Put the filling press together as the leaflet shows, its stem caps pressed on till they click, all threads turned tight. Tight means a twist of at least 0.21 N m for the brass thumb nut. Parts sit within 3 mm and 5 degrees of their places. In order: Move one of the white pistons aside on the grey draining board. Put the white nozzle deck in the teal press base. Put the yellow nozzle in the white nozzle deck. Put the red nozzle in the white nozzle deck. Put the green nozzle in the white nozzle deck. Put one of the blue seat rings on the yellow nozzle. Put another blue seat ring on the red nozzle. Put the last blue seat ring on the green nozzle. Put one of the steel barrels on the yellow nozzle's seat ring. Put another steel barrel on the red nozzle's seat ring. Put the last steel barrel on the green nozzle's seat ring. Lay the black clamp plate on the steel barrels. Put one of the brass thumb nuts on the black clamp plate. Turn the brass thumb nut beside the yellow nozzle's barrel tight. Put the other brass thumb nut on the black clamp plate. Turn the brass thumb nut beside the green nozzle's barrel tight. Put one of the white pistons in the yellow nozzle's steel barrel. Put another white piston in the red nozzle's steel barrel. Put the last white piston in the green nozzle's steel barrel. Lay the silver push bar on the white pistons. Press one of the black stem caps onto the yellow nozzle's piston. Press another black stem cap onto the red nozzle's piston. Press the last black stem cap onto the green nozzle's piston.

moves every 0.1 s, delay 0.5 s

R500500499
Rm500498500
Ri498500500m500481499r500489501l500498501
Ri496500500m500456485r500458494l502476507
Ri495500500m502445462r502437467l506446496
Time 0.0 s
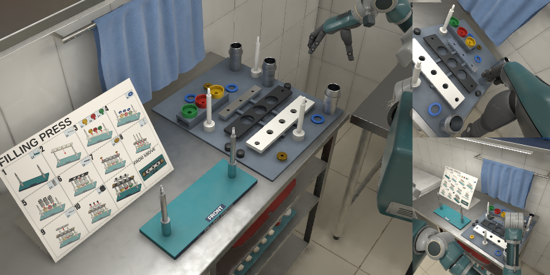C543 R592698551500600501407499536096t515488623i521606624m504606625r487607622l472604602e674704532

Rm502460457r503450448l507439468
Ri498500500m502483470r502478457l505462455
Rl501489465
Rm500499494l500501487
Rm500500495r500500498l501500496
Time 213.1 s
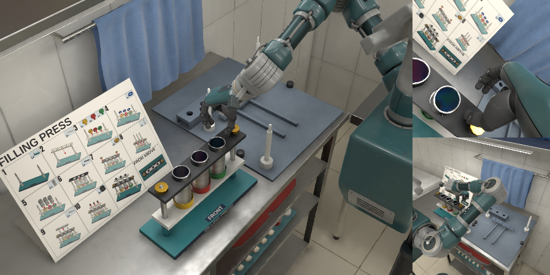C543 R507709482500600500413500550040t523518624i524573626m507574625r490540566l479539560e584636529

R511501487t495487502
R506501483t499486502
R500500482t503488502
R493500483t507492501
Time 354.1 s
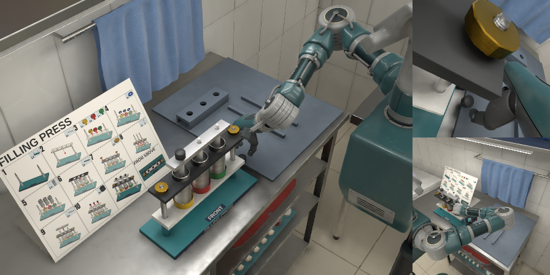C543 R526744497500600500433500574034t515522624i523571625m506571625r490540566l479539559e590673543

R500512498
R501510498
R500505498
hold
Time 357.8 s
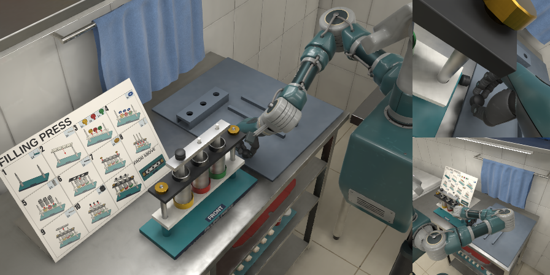C543 R528746497500600500430500571015t515531624i524560626m506563625r490543556l478542551e591675544

R484461500500481500500
R483464499500481500500
R481467497500481500500
R480469494499480500500
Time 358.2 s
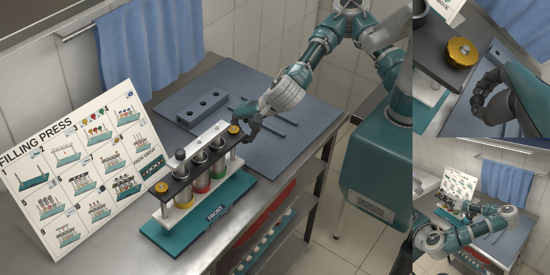C543 R525727497500600500416500554015t515532624i524560625m506563625r490543556l478542551e600661546

R481471491499480500500e498490497
R482472489500481501500
R482473486500481501500
R482475483500481500500
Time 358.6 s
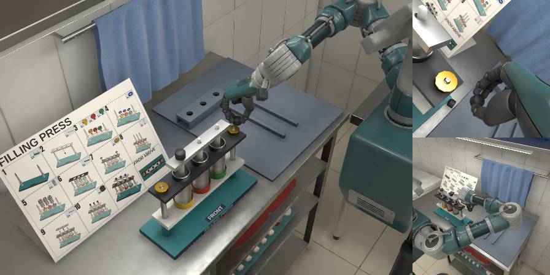C543 R519714497500600501405500532015t515532624i524560625m506563625r490543556l478542551e604656545

R483476479500481500500
R484477476500481500500
R485480472500480500500
R485483468500480500500e476497489
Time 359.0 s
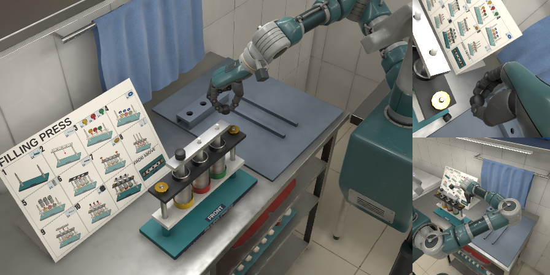C543 R511702494500600500400500504015t515532624i524560625m506563625r490543556l478542551e603651544

R486486464500481500500
R488489459500481501500
R489495454500482500500
R489500453500483500500
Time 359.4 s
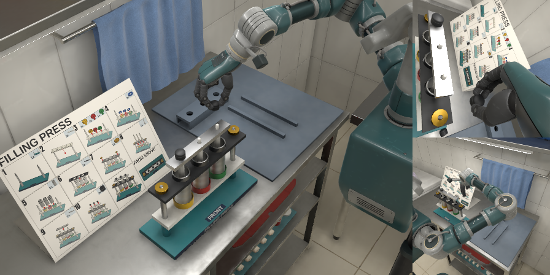C543 R504692485500600500403500476015t515532624i524560625m506563625r490543556l478542551e596650541

R491504461500487500500
R494507472500492500500e483504489
R498504485500496501500e492500494
hold
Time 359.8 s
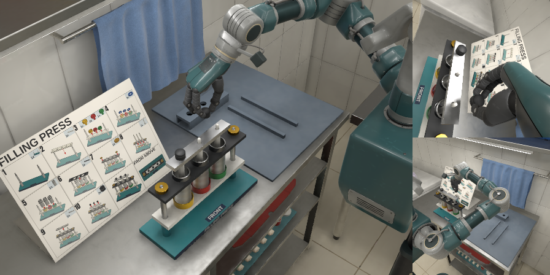C543 R499687470500600500414500450015t515532624i524560625m506563625r490543556l478542551e584649535

R501500499
hold
hold
hold
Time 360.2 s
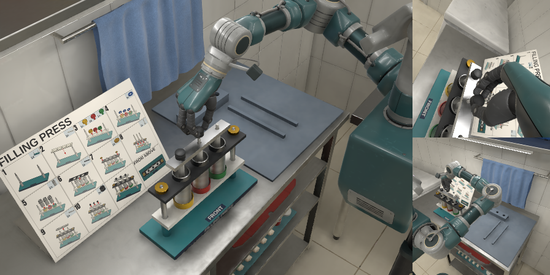C543 R496688455500600500423500436015t515532624i524560625m506563625r490543556l478542551e573650528

R500501498
R501503498
R501505498
R501505499
R500505499
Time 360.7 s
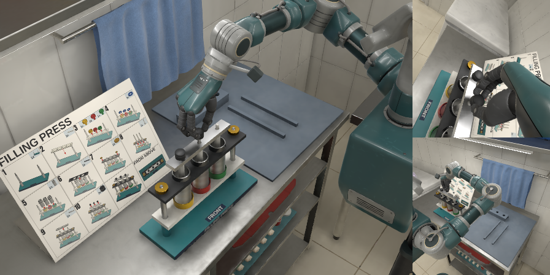C543 R496688455500600500423500436015t515532624i524560625m506563625r490543556l478542551e573650528

R500505499
R500505498
R500505498
R500506499
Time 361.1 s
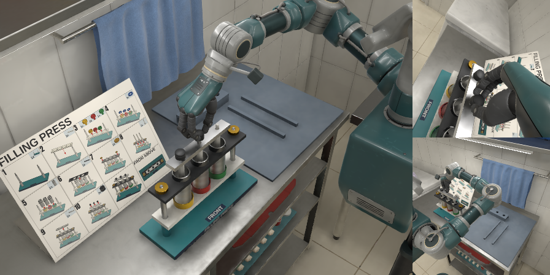C543 R496690455500600500423500436015t515532624i524560625m506563625r490543556l478542551e573651528

R501506499
R501505499
R500507498
R500509498
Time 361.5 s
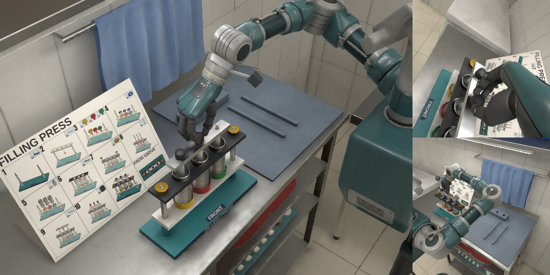C543 R496692455500600500423500436015t515532624i524560625m506563625r490543556l478542551e573652529

R500511499
R500513499
R500514499
R500515499
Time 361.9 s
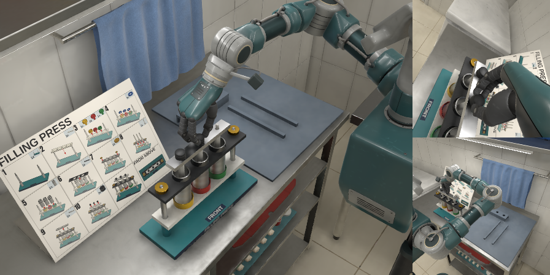C543 R496693455499600500423499436015t515532624i524560625m506563625r490543556l478542551e573653529

R499500499500500499500
R500498499
hold
hold
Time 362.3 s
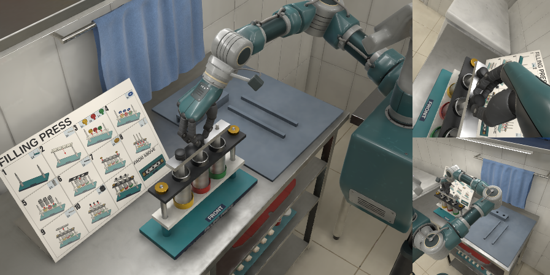C543 R496694455498600500423498436015t515531624i524560625m506562624r490543556l478542551e572653529

hold
hold
hold
R500499498501500499500t501518494i499492497m500492497
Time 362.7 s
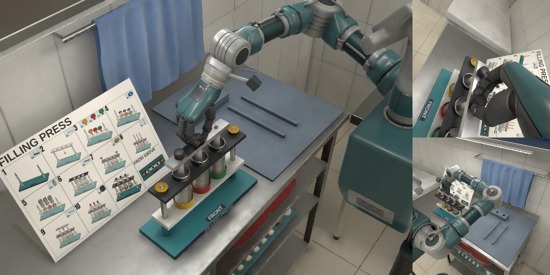C543 R496694455499600500423499436015t516531624i524559624m506563625r490543556l478542551e572654529

Rt500506498i500497499m500497499
Rt500499500i500501500m500501500
R500498499500500500500t500499500i499501500m500501500
R500491499t500499500i499502500m500502500
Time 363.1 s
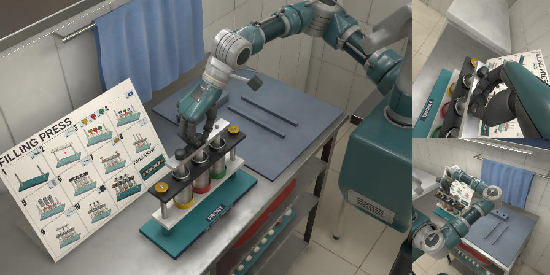C543 R496694455499600500423499436015t516531624i524559624m506563625r490543556l478542551e573654529

R500484499t500499500i500502500m500502500
R501483499t500495500i500507500m500505500r500499501l500499501
R501486498t500493500i500509500m500506500r500499502
R500491499i500508500r500498506l501498505
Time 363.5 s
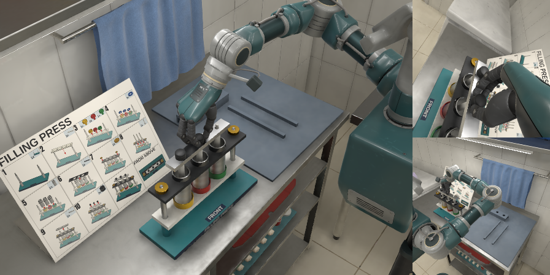C543 R496694455500600500423500436019t516529624i524560625m506565625r490543556l478542551e572653529

Rr500499504l501499504
hold
Rr500498503l500500502
Rt499500500r500498503
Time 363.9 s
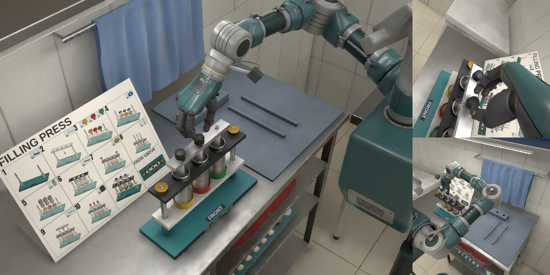C543 R496688455500600500423500436029t516525624i524567625m506569625r490542557l478541551e572651528

Rr500499503l500500502
R501500498
R501501497r500501501l500500502
Rr500501501
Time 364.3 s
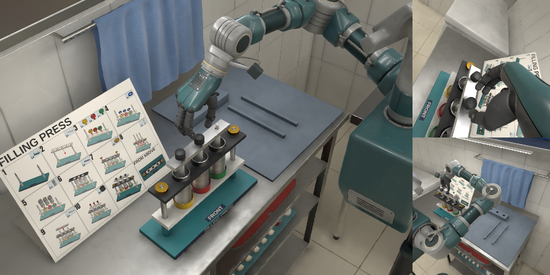C543 R496687455500600500423500436035t516522624i524571625m506572625r490540562l478540556e572651528

R500500498r500501501l501500501
Rr500500501l501500501
Rr500500501
Rt500499500i500502501
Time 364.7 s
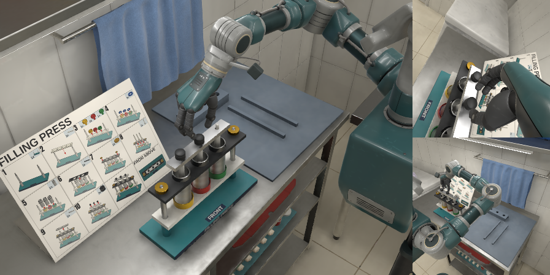C543 R496687455500600500423500436035t515522624i524571625m506572625r490539564l478540558e572651528

Rt500492502i498511503m500492496
Rt500480502i496522502m499478479
Rt501472500i494526499m500473459
Rt500475497i494522496m501482460
Rt500485497i495512497m501494476
Rm500500489
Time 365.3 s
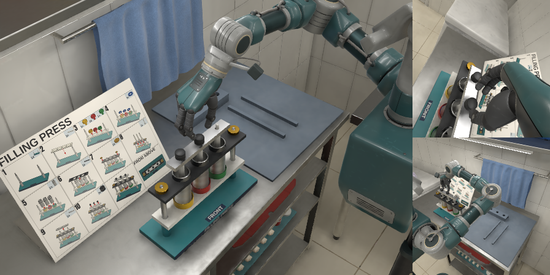C543 R496687455500600500423500436036t515521624i524573626m506571625r490540566l479539559e572651528

hold
hold
R502500510500502500500i500502499
R503500523499505500500e515501512
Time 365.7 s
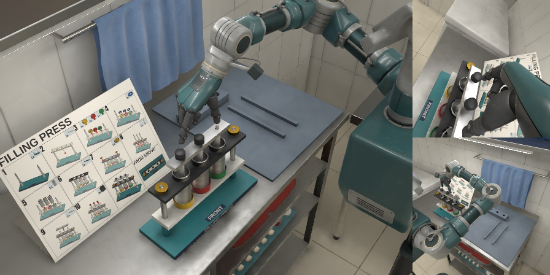C543 R496687455500600500423500436069t515490624i516604624m506543579r490540566l479539559e572651528

R505503537498509500500
R506508544498512500500t500502501i500497501
R507516547499515500500t500508501i500492500
R508522545499517500500t500512501i500490500
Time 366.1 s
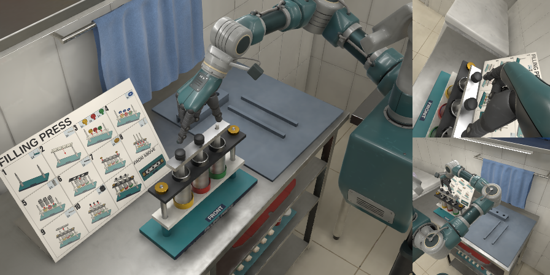C543 R496687455500600500423500436070t515488623i515603625m506544575r490540566l479539559e572651528

R510526540498517501500t500513501i500491499e531511518
R513528535498517501500i500490500
R516529531498518501500i500488500
R517530527498518501500t500503498i500488500
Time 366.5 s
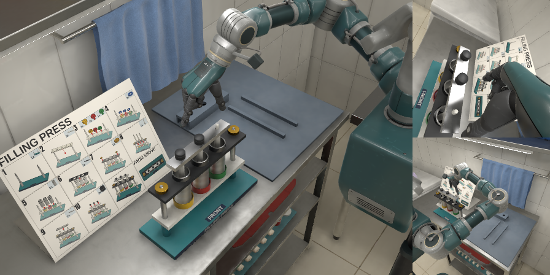C543 R498689471500600498415498448068t515489623i515600626m506544575r490540566l479539559e581652535

R519531524499518501500t500508499i500489500
R522533521499518501500t500510500i500495500
R524534518499518501500t500511500i500496500
R525537514498518501500t500511500e525517506
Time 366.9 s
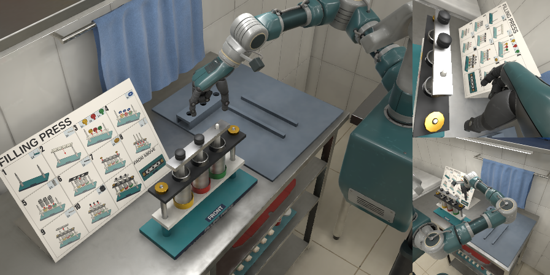C543 R502700488498600495404496471046t515504626i515586626m506544575r490540566l479539559e594657543

R524542511499517501500t500501500i500496500m500500499
R522546508499517502500t501507499i501488498m501500498r500500498l500500499
R517548505499515502500t500503500i499499500m501500500r500501500l500499500
R512546502500513501500t500507499i500496499m500501500
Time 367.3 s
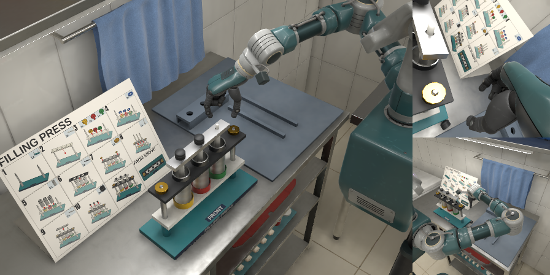C543 R510714499494600493400494497032t515512624i515574626m506543575r490540566l479539559e606663547

R507538500500509500500t500501501i499506501m500500501r500500501l500500501
R503527498500505500500e497516498
R501514499500503501500t500498500e499506499
Ri500501500e501501500
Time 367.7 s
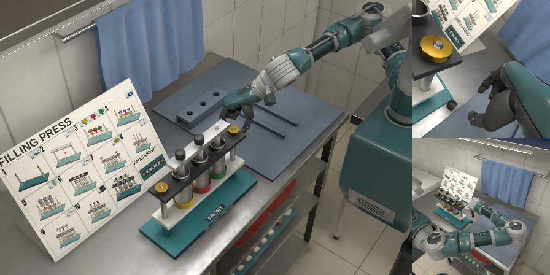C543 R519731504490599492403492522020t515520624i516566625m506543573r490540565l479539559e615672550

hold
hold
hold
hold
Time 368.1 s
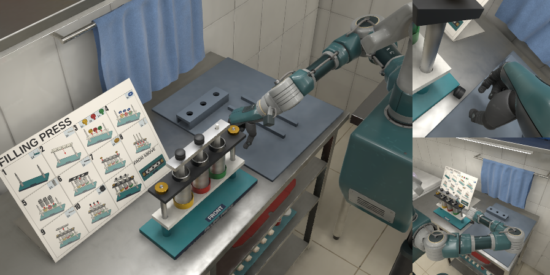C543 R522746504489599493406492533020t515522625i515571626m507543574r490540566l478539560e616683550

hold
R499499499
hold
R500499499
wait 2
R495501494505504498500t500502500i500497500
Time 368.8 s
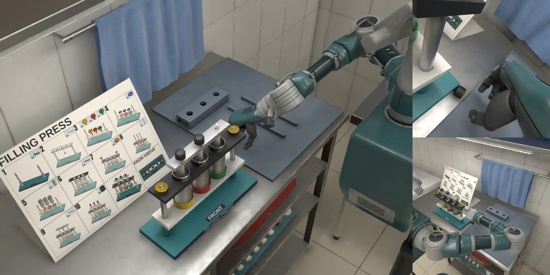C543 R521746505488599493406491534021t515521624i515572626m507543574r490540566l478539560e616683550

R491503489510509497500t500503500m500500498r500500498l501500498
R487504484513512497500t500501500m499500500r500500499l501500500
R487504484513513497500i500501500r500500501
R489506487511510498500m500500501r500500501l500500501
R493509490508507498500
R497512494504504499500
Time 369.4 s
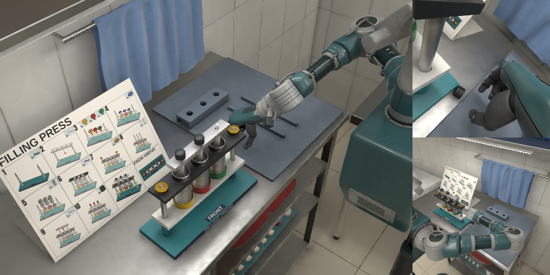C543 R521746505489599495407491536021t515522624i515571626m507543574r490540566l478539560e613684549

R498512496
R499511498
R500509498
R501506499
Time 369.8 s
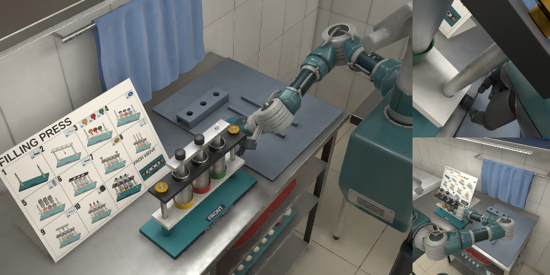C543 R516748499493599513414487549019t515523624i515570626m506543574r490540566l479539560e594687544

R500502499
Re498496500
Rt500502500i500497500
Rt500504500i500494500
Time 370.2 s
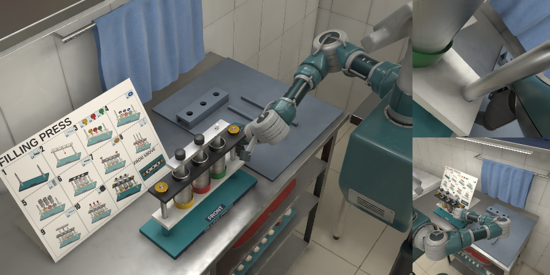C543 R515754498494598517415487552019t515523624i515571626m506543574r490540566l479539560e590692541

Rt500504500
Rt500504500i500494500
Rt500503500i500494500
Rt500503500i500494500
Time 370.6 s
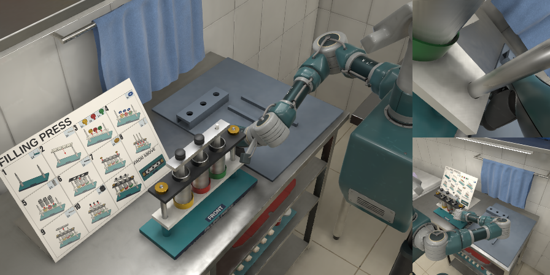C543 R515755498494598517415487552019t515523624i515571626m506543574r490540566l479539560e589691541

Rt500501500i500496499
Rt500502499m500500498r500500498l500500498
Rr500500497
Rm500500497l500500498
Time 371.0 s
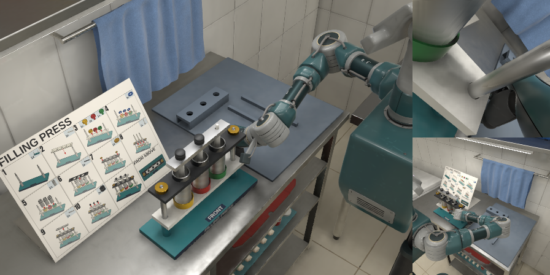C543 R515755498494598517415486552012t515527624i515564626m506543574r490540566l479539560e589691541

Rl500500498
hold
R501499499
R501494500496499502500
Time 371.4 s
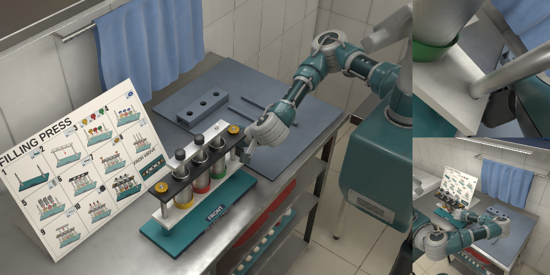C543 R515755498494598517415486552011t515527624i515562626m506543573r490540565l479539559e589691541

R502488502491499504500
R505487506487498506500
R509490509484498507500
R512493512482498508500
R515496515482498509500
